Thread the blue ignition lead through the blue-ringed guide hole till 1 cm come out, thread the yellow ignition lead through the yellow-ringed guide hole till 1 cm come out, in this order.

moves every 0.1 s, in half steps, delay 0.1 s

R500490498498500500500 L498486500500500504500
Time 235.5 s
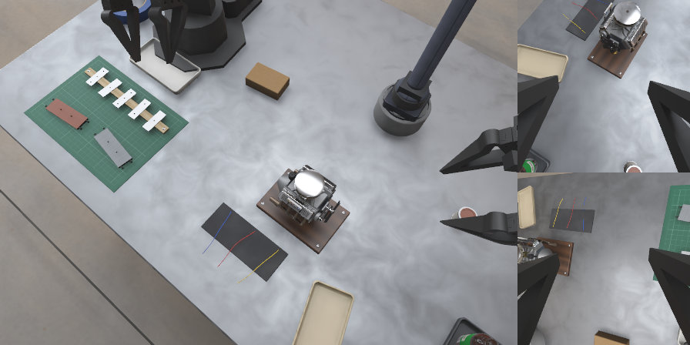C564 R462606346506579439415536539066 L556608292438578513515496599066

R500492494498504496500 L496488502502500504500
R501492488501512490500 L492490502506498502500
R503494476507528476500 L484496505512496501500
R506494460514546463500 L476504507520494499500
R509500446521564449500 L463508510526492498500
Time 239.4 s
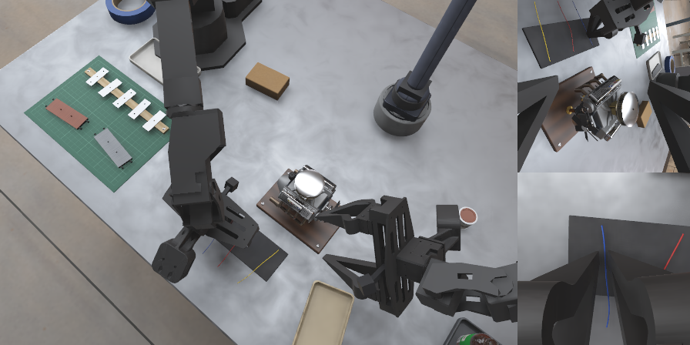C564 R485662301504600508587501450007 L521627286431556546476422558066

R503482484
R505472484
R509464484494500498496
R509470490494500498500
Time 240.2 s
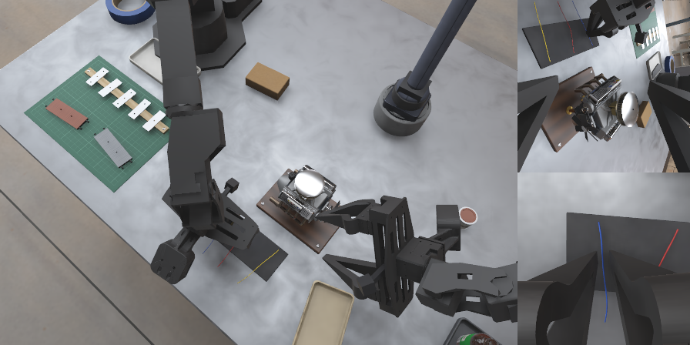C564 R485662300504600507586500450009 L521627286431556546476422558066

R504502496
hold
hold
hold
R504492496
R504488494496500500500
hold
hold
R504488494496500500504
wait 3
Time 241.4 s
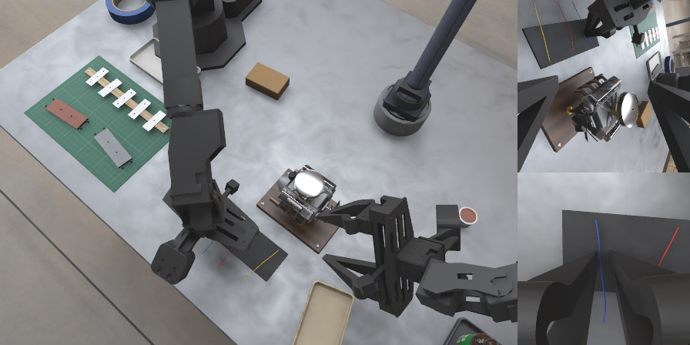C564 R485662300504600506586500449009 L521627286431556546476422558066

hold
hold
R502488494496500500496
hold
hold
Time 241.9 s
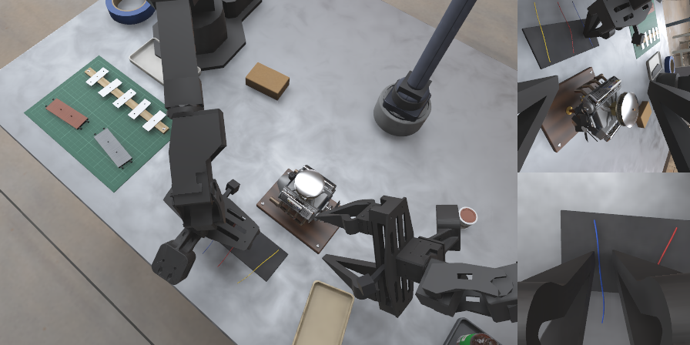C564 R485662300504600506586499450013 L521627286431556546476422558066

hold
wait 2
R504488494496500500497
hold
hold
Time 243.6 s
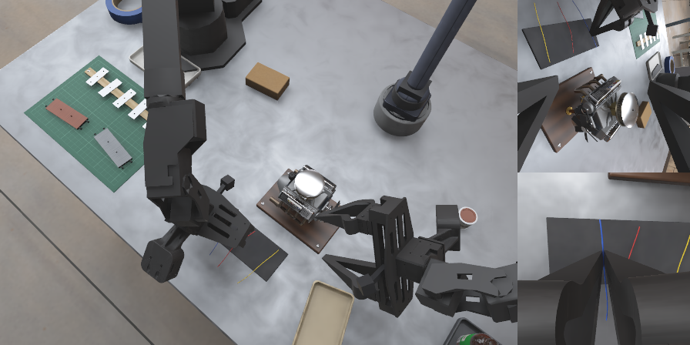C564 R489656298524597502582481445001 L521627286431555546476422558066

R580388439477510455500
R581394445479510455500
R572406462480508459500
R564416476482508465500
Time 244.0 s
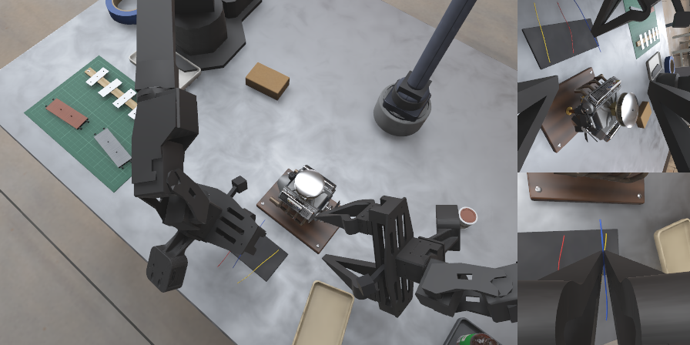C564 R499645291543590494572461443001 L521627286431555546476422558066

R547428489484506473500
R532436498485504481500
R518446503
R510456501490502493500
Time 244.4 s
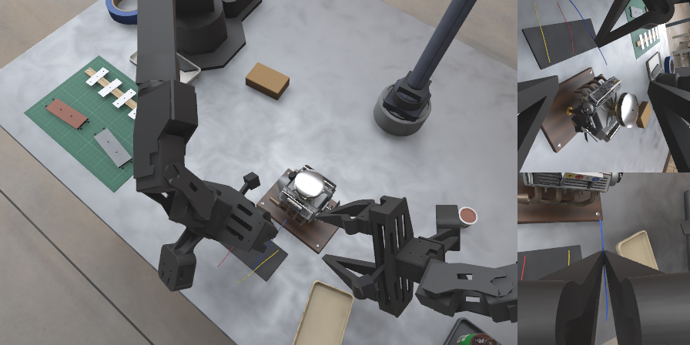C564 R507638289557581488563447442001 L521627286431555546476422558066

hold
hold
R514466507
R521470515492498498500
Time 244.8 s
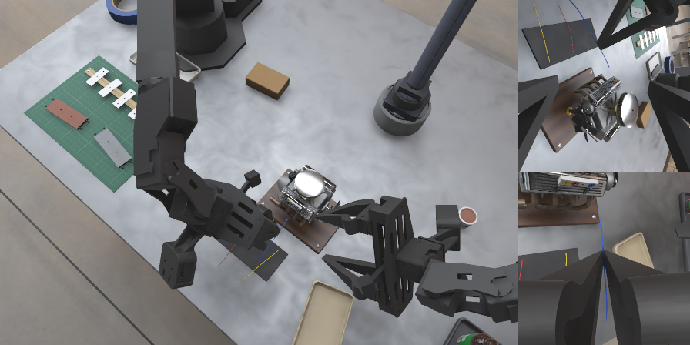C564 R507638289558581487562446442001 L521627286431555546476422558066

R527474524
R527476524
R519474517
hold
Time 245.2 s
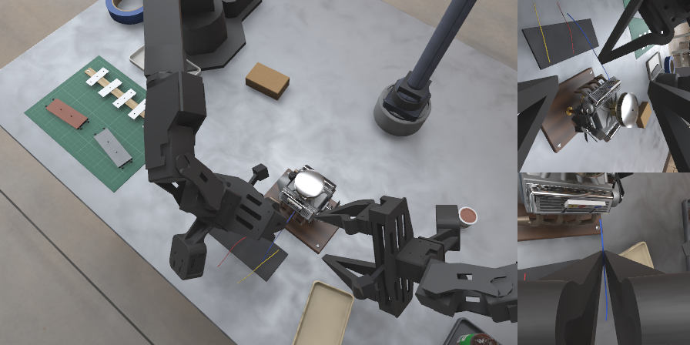C564 R510639293558580488562447443001 L521627286430555546476422558066

R506466500
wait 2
R506470498492500498500
R506474498494500496500
hold
R506474498
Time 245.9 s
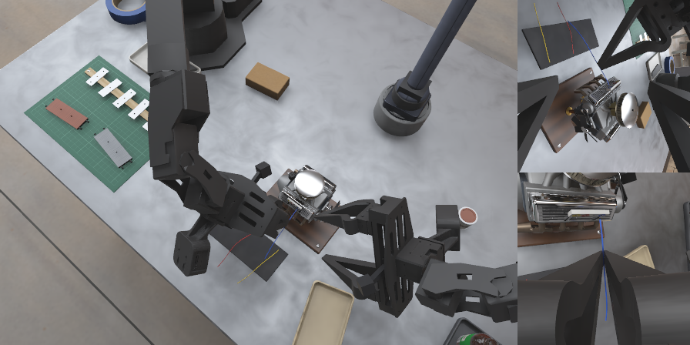C564 R511640294558580488562446442001 L521627286430555546476422558066

hold
hold
R502474498
R500474496
hold
hold
hold
R500472496
R500472496494502498500
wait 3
R504472496494500500500
R508472496
hold
hold
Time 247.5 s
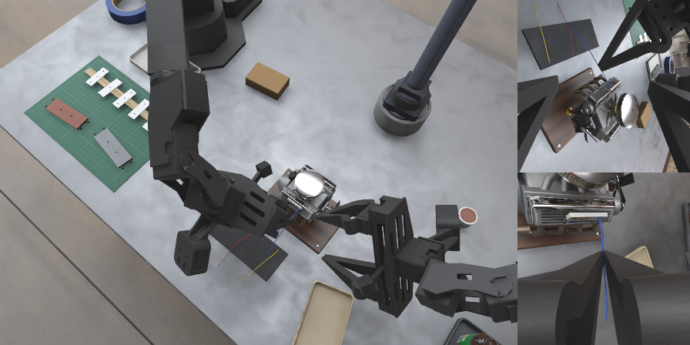C564 R511640294559580488561446442001 L521627286430555546476422558066

R506470496492498498500
hold
hold
R508470500496498498500
R514470505498496496500
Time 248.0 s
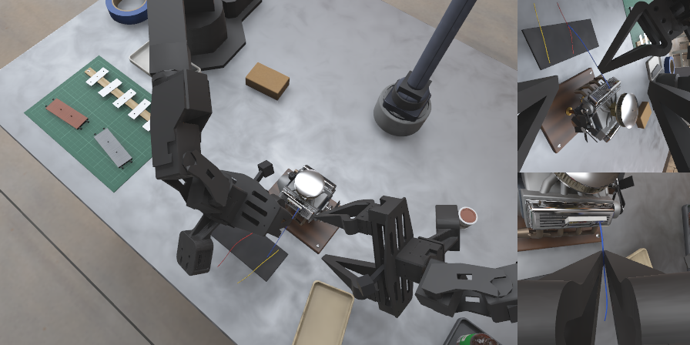C564 R512640294559580488562446442001 L520627286430555546476422558066

R516468509500496494500
R517468509498494494500
R517468509498496494500
R516470509498496494500
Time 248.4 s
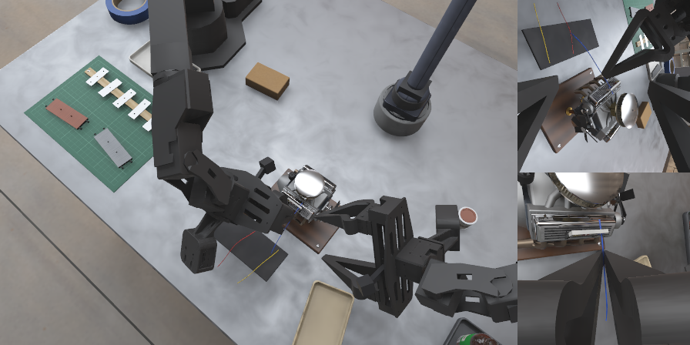C564 R513639296560579492562447442001 L520627286430555546476422558066

R514470507498496496500
hold
hold
hold
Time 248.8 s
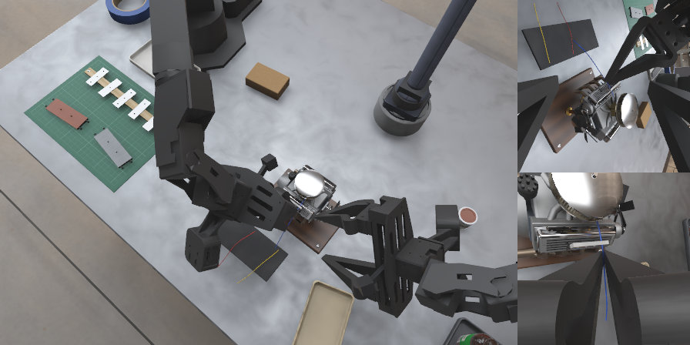C564 R514639297561579495562448442001 L520627286430555546476422558066

R506472496494500498509
hold
hold
hold
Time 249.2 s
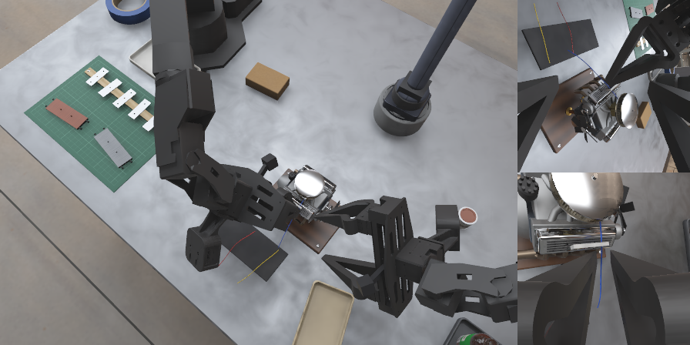C564 R514639298561579495562448442010 L520627286430555546476422558066

hold
hold
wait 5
R500470494494500498503
R493466490
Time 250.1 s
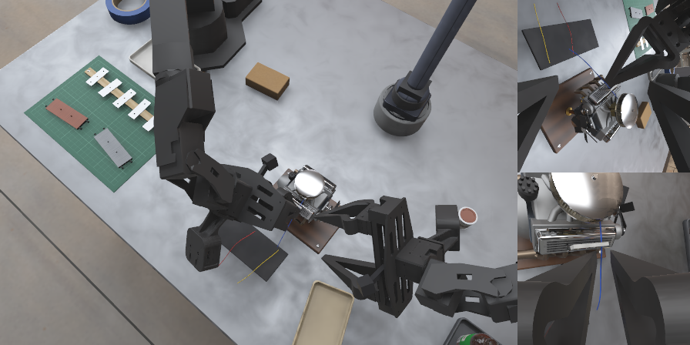C564 R514639298561579495562448442010 L520627286430555546476422558066

R481464481496502502500
R470462466498504508500
R461474456501510516500
R461490450507514524500
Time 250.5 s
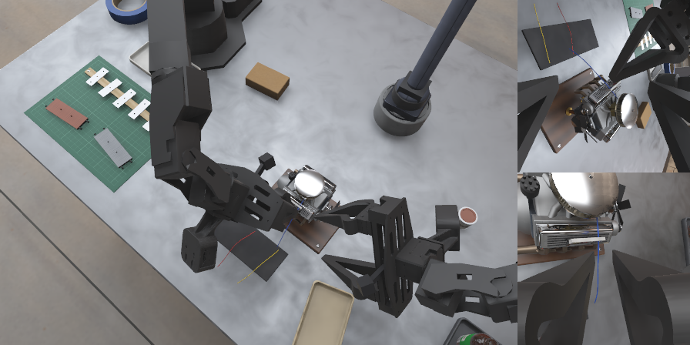C564 R513637296560580495562449441013 L520627286430555546476422558066

R463504446508518533500
R467512444510518537496
R475518448510518539500
R483522455510518541500
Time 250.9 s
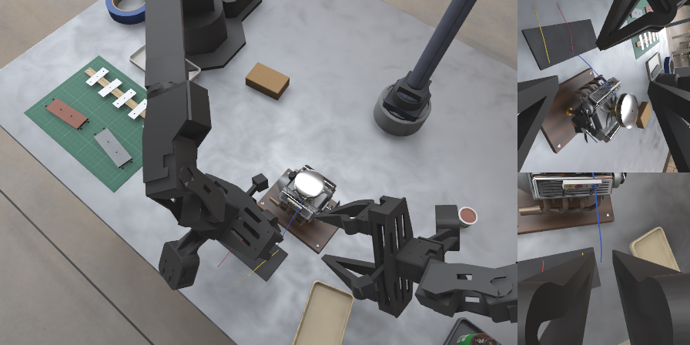C564 R506639289546589495563463431012 L520627286430555546476422558066

R490530469510518541500
R497540482510516541500
R502544492510516539500
R506542496508514537500
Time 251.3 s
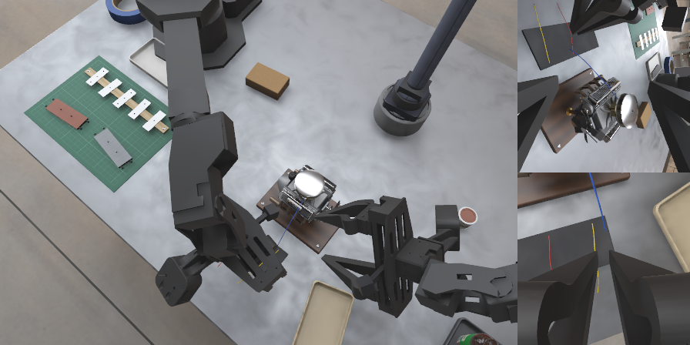C564 R503646284525597499560484422008 L520627286430555546476422558066

R506532498504510528500
R506518498501506520500
R504502496499504510500
R502492494
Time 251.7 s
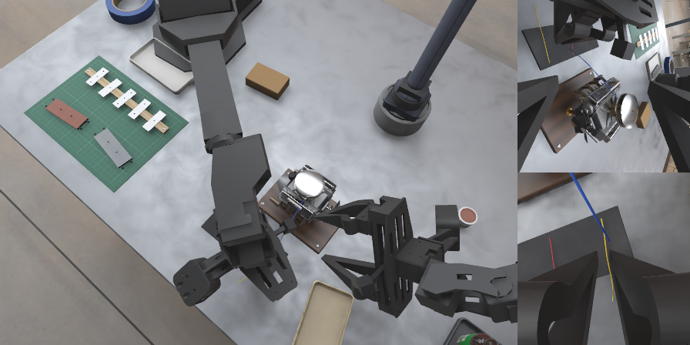C564 R504655285508600504556499417008 L520627286430555546476422558066

hold
hold
R503490490496498500505
R503498488496496500500
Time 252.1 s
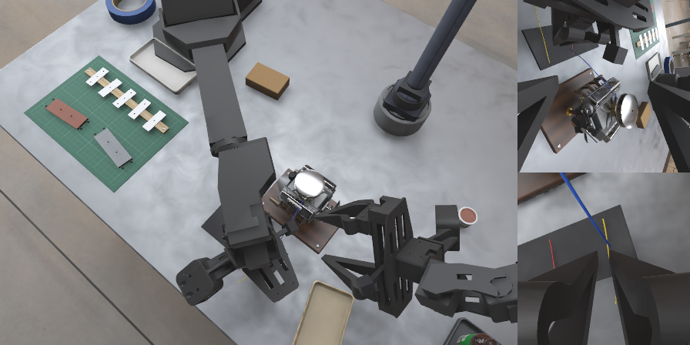C564 R504656285506600505555501417008 L520627286430555546476422558066

R503510488496492500497
R503516488496492500500
R503518488494492498500
R501516488
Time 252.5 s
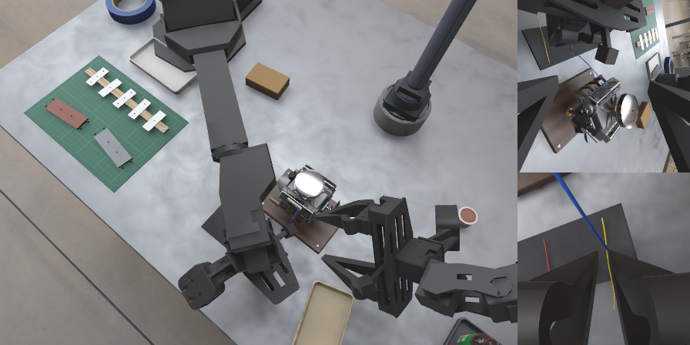C564 R504659285505600505558501418008 L520627286430555546476422558066

R500512492
R498508496
hold
hold
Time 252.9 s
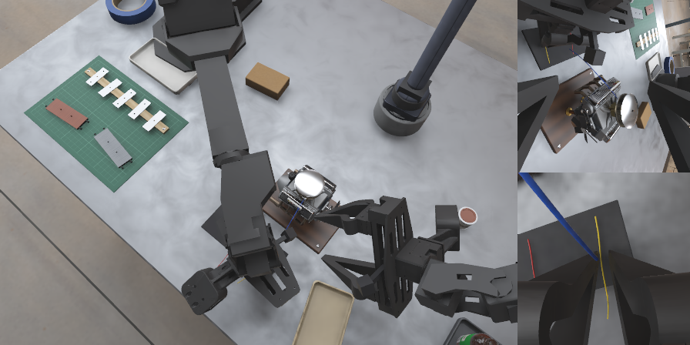C564 R504662284506600504559500420008 L520627286430555546476422558066

hold
R498488496
R500484494496500500500
hold
hold
R500482494496500500497
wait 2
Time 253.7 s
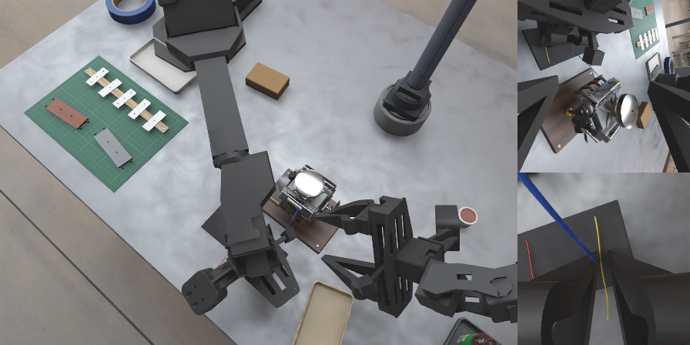C564 R504662284506600504559500420002 L520626286430555546476422558066

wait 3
R498476494494498496500
R494468494490496491500
R486450493485492481500
R478430493480488473500
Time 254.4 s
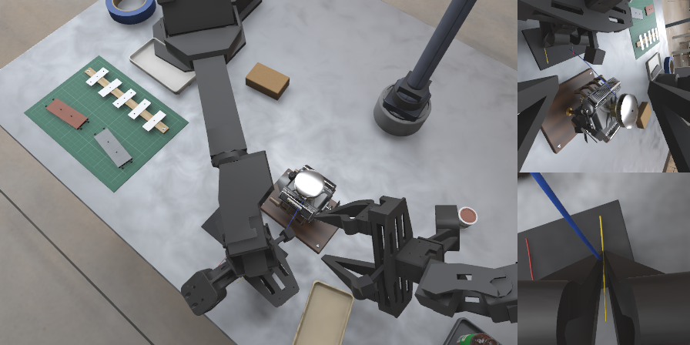C564 R504662284508600503561498421001 L520626286430555546476422558066

R474406496476486465500
R472388498472484460500
R480384507471484456500
R489388515471484456500
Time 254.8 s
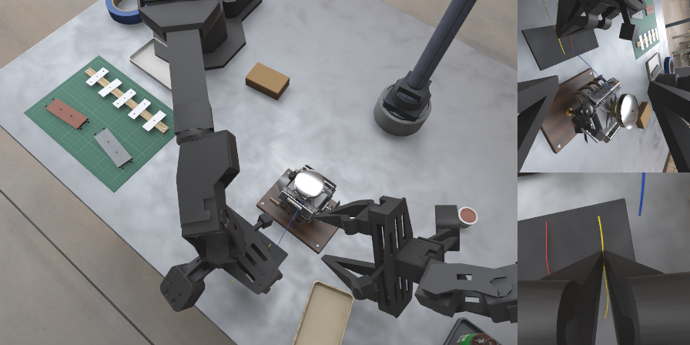C564 R500656284523597498566483427001 L520626286430555546476422558066

R499394518471484456500
R509400521472486460500
R521408519474486464500
R531418520478490469500
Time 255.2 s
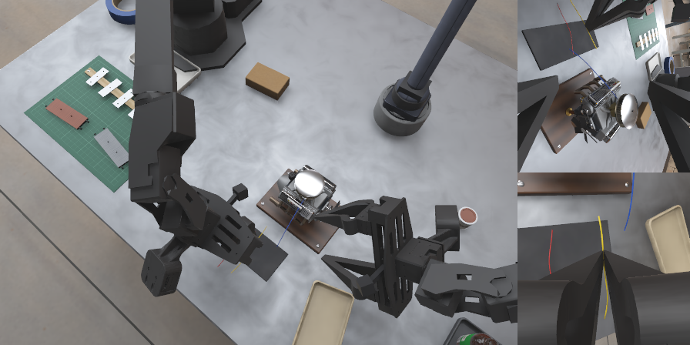C564 R499644288545589490567459438001 L520626286430555546476422558066

R535432518481492477500
R529446514485496483500
hold
hold
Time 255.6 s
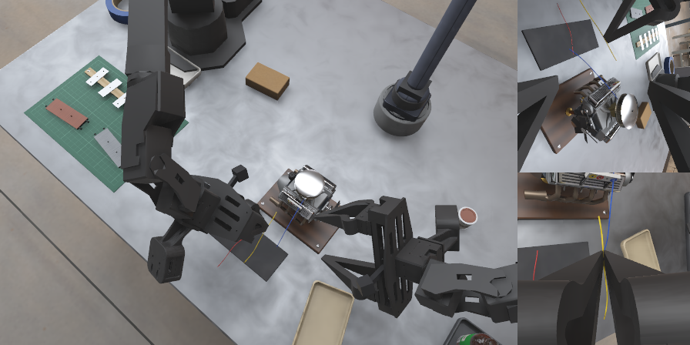C564 R503638291557581487563446445001 L520626286430555546476422558066

hold
R506464498
R506464498
R510468505492502500500
R513472513490506501500
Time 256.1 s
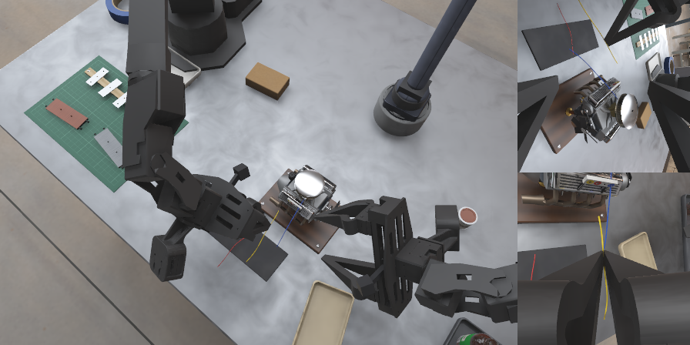C564 R504638291558580487563445445001 L520626286430555546476422558066

R517474519490508501500
R517476521488508501500
R513474515490506501500
hold
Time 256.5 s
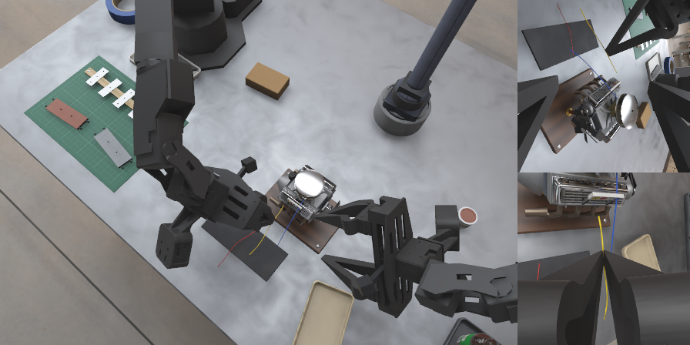C564 R506639294556581483561445443001 L520626286430555546476422558066

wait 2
R506476500494498500500
R510480505496496500500
R510482505
R510482505496496500500
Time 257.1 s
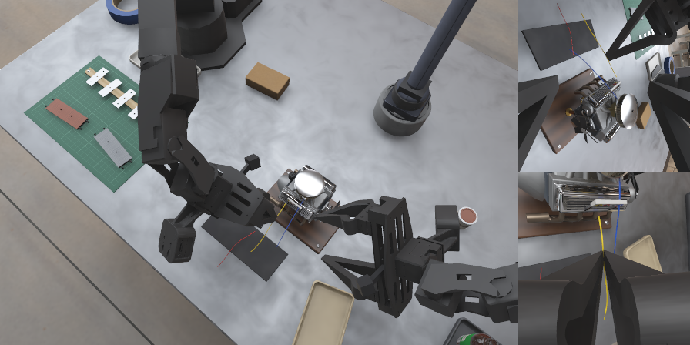C564 R506639295556581483561446443001 L520626286430555546476422558066

hold
hold
R504480500
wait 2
R506476498
R508474498
R508472498494498498500
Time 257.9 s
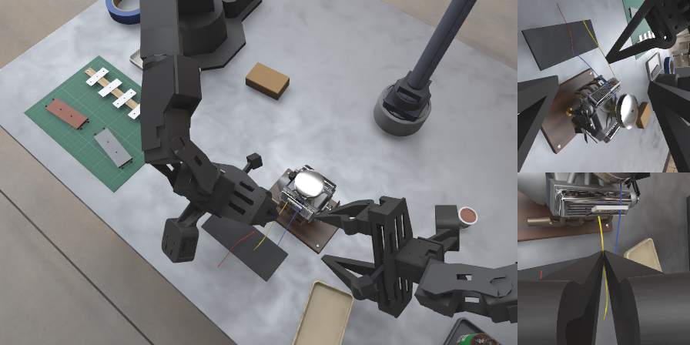C564 R507640296556581484562446443001 L520626286430555546476422558066

hold
hold
R504474494
R502474494492500500500
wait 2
R502474494
hold
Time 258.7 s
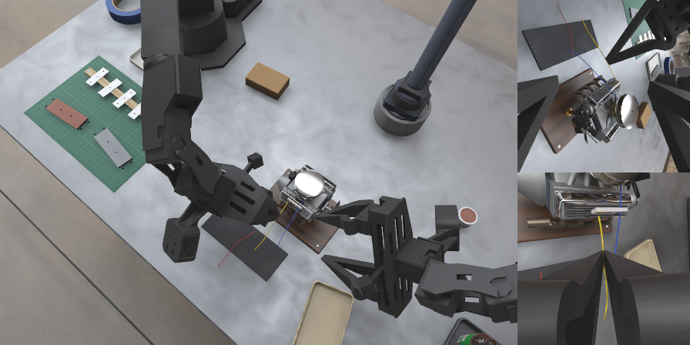C564 R507640296556581484562446443001 L520626286430555546476422558066

hold
R506474496
R510474499494498498500
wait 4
R508474496
hold
hold
hold
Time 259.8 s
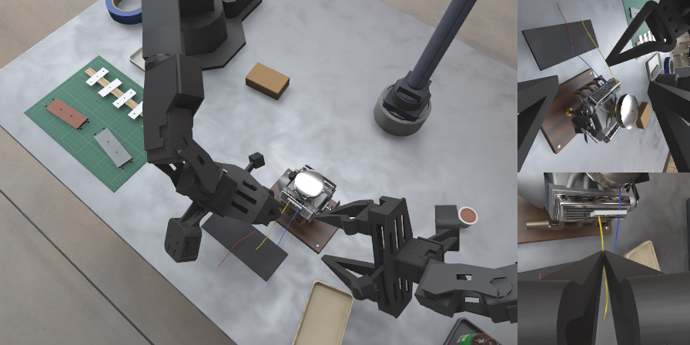C564 R508640296556581484562446444001 L520626286430555546476422558066

hold
R506474496
R508474496
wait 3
R504474494492500500500
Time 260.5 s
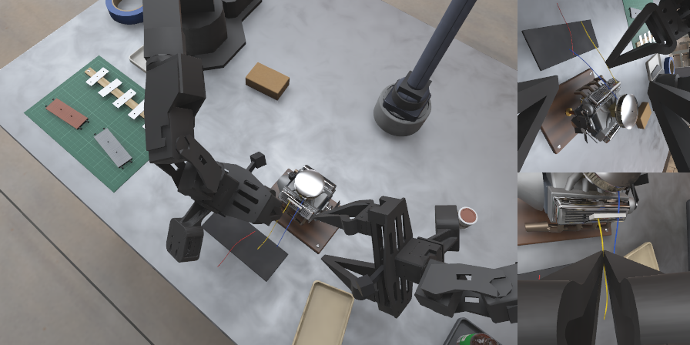C564 R508639296556581484563446444001 L520627286430555546476422558066

hold
hold
R504472500496498498500
R502472502498498496500
R502472502
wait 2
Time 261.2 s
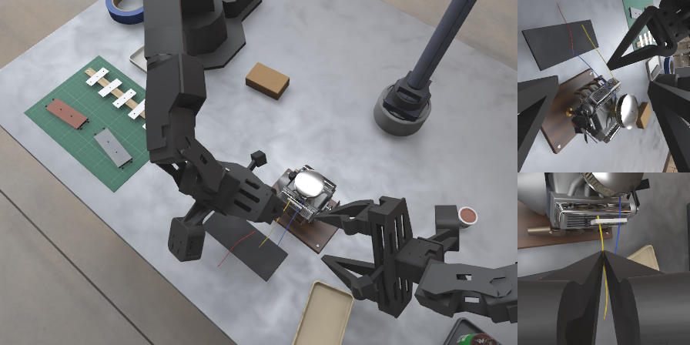C564 R509639297557581486563446444001 L520627286430555546476422558066

hold
R502472498496500498500
R504472500498498496500
R506470504498498494500
R506470504498498494500
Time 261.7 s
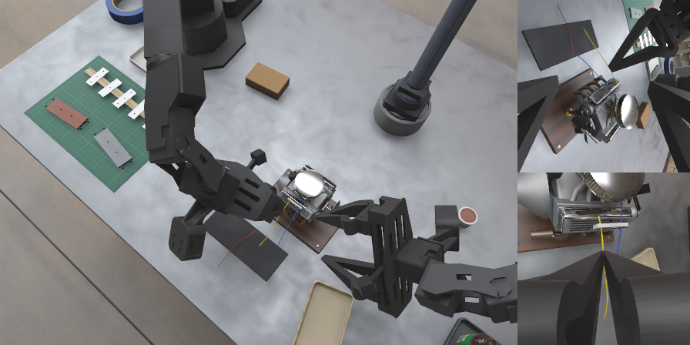C564 R509639298557581488563447443001 L520627286430555546476422558066

R506470504498498494500
R504470506500498496500
R502470504498498496500
hold
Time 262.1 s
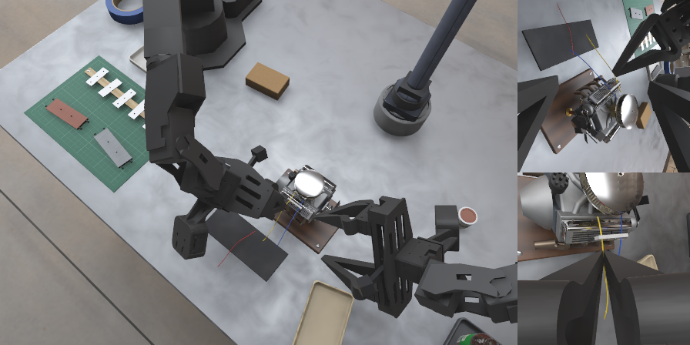C564 R510639300559580491563447443001 L520627286430555546476422558066

hold
hold
R498472494494500498509
hold
hold
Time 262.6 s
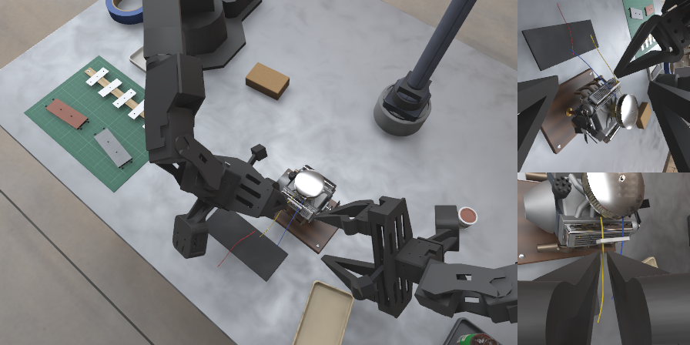C564 R510639300559580492563448442009 L520627286430555546476422558066

hold
R500472492
hold
hold
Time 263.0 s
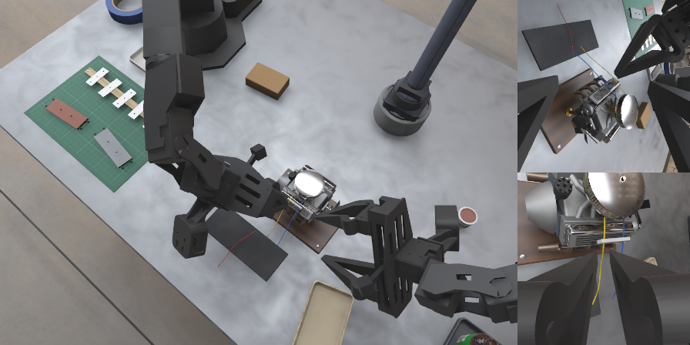C564 R510639300559580492563448442009 L520627286430555546476422558066

hold
hold
hold
hold
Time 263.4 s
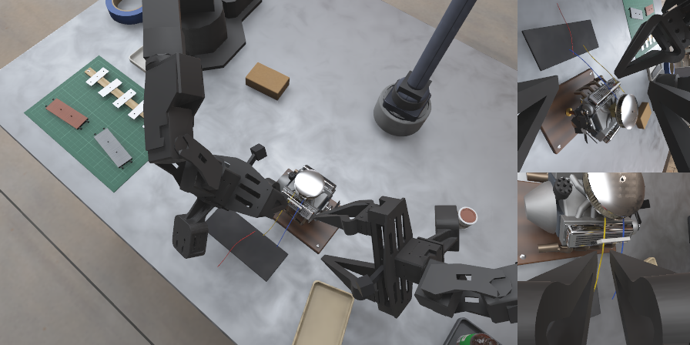C564 R510639300559580492563448442009 L520627286430555546476422558066

hold
hold
hold
R495468490 L498482496
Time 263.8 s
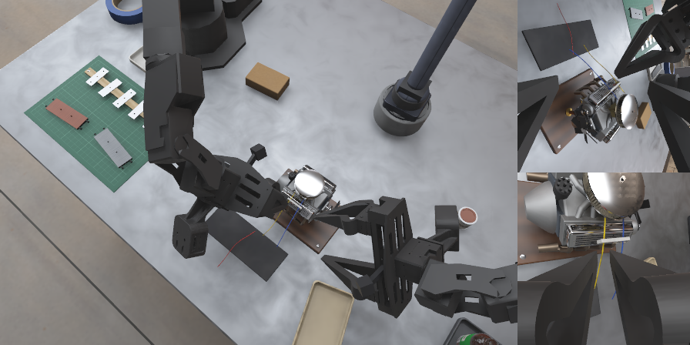C564 R510639300559580492563448442009 L520627286430555546476422558066

R487462489494500498508 L500478492
R471442482494500500500 L505474486
R455424477496500500519 L509466479
R441402475 L514460473
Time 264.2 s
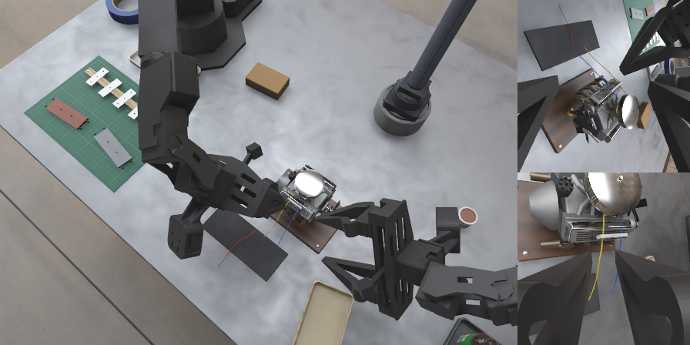C564 R508636300559580493563448442022 L521627285431555546476422558066

R435392478496500500513 L516452469
R443400483 L516448469
R457414487 L514452475
R476436493492500500500 L511456481
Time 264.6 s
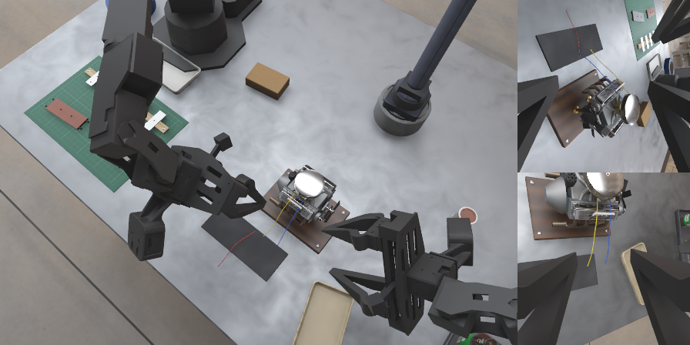C564 R498625297559580494563449441039 L523624280431556546475422558066

L509460488
hold
hold
hold
